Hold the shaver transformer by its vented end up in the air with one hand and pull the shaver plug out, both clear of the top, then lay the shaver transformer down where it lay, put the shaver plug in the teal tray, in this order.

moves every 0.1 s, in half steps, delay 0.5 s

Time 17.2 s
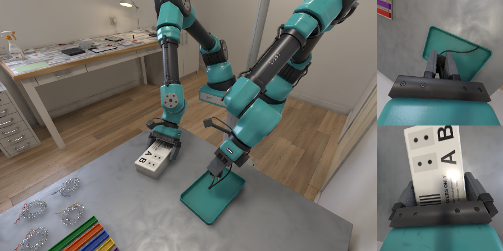C537 R472630376471575441411501546094 L517609340444581483545547576017

R514458527 L500536500
R520440537 L500550500
R522430543 L500554500
R521430543 L500550500
R518440538 L500542500
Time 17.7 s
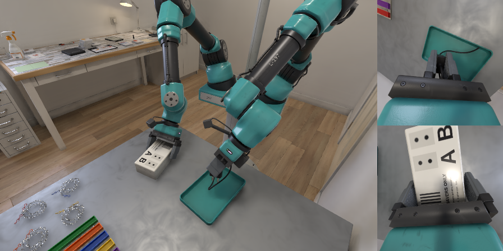C537 R473626378471575441411501546094 L517612340444581483545547576017

R515454531 L500528500
R507474517 L500514500
R502488506 L500506500500502500519
R501498502
hold
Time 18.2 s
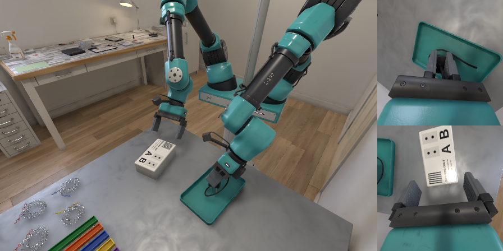C537 R478608389470575441411501546094 L517625340444581483545547576017

hold
hold
hold
hold
hold
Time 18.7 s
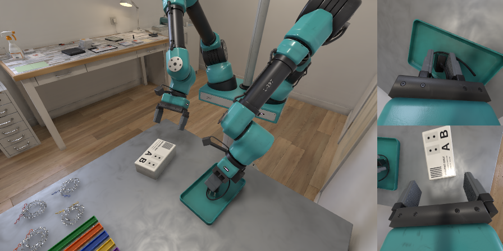C537 R479606391471575441411501546094 L517626340444581483546547575036

R501504502
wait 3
L504492500
L510480502
L518460506
L525440509500498500540
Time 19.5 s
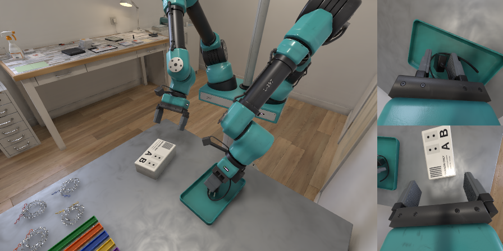C537 R479606391471575441411501546094 L517626340444581483546547575036

L533422510500498500540
L535414511500500500540
L533424510500500500540
L525442507500500500535
L514470503
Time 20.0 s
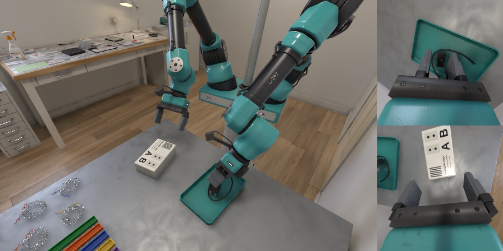C537 R479606391471575441411501546094 L521618342444581483545547576041

L504488500
hold
hold
hold
hold
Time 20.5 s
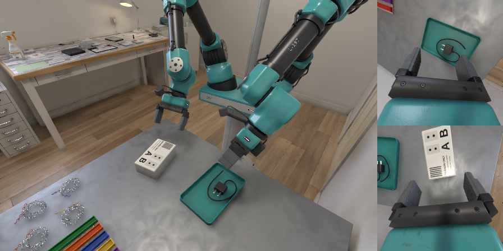C537 R479606391471575441411501546094 L528600344444581483545547576086

hold
hold
hold
hold
hold
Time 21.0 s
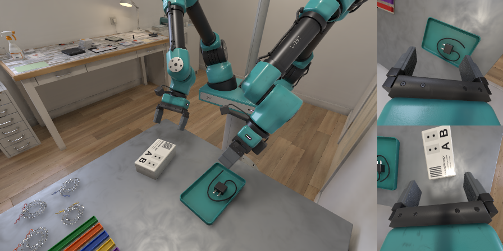C537 R479606391471575441411501546094 L528600344444581483545547576094

hold
hold
hold
hold
hold
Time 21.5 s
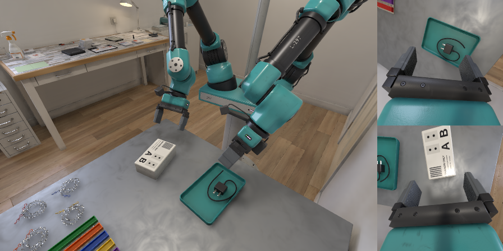C537 R479606391471575441411501546094 L528600344444581483545547576094

done
